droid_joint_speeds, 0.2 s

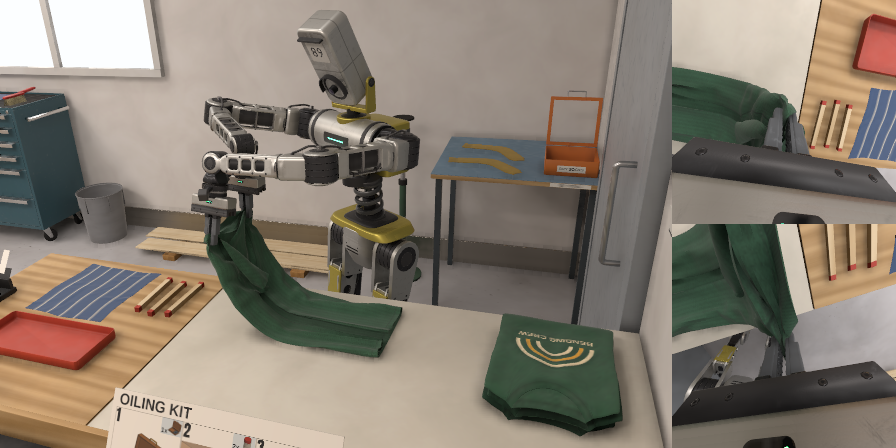R joints 104 30 -101 111 -82 84 -130, 390 -84 1061, 3 -4 -100, 49 -87 5, 6. L joints 95 7 -95 68 -99 85 92, 558 16 1061, 26 10 -96, 49 -87 5, 6. Torso joints 490. Base. Camera 1163 1372 1729, -55 -73 -40, -79 62 -4

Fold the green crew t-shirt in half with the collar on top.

[0.06, 0.00, 0.06, -0.01, 0.07, 0.07, -0.01, 0.96, 0.06, 0.02, 0.04, 0.01, 0.04, 0.05, -0.02, 0.95, 0.000, 0.000, 0.000, 0.00]
